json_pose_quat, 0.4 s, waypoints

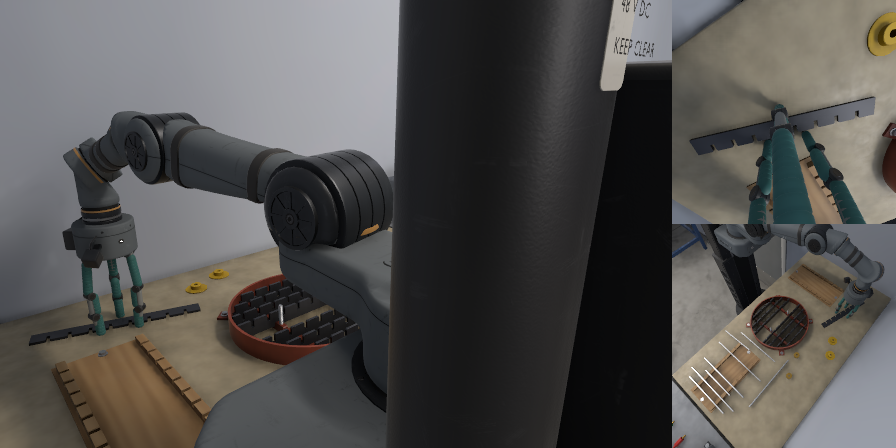R 727 82 14, 0 0 -100, 23 -97 0, 60. Base. Camera -122 280 440, 72 -63 -30, -66 -75 -1
{"arm": {"position": [0.727, 0.082, 0.014], "rotation": [0.001, 0.993, 0.115, 0.001], "gripper": 0.060}, "base": [0.000, 0.000, 0.000]}

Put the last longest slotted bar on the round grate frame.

{"arm": {"gripper": 0.020}, "base": [0.000, -0.001, 0.000]}
